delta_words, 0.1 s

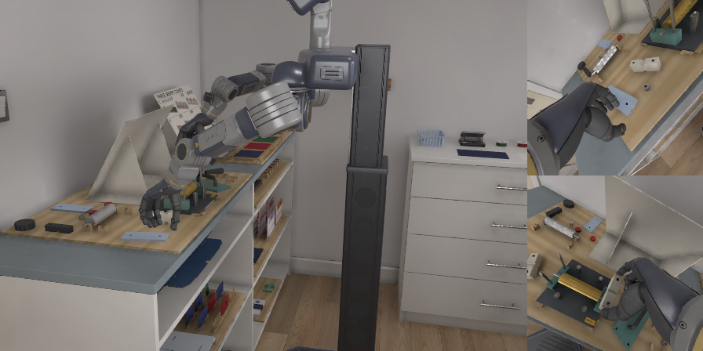R -227 413 1710, 5 96 -28, -98 10 19, 48, tips 15 4 124, 15 89 125, 6 45 63, -10 43 56, -22 42 51. L -251 505 1321, 0 100 0, 85 0 -53, 37, tips 15 -21 124, 22 -73 125, 4 -73 125, -13 -73 121, -28 -75 110. Base. Camera 569, 0 27 96, 100 -1 0

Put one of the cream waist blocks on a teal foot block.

R down 6 near 1 tipaway 0 close 15t501526498i502474498m500500500r499500500l501499501 L right 0t500501500i500500500r500500500l500500500 B500500500
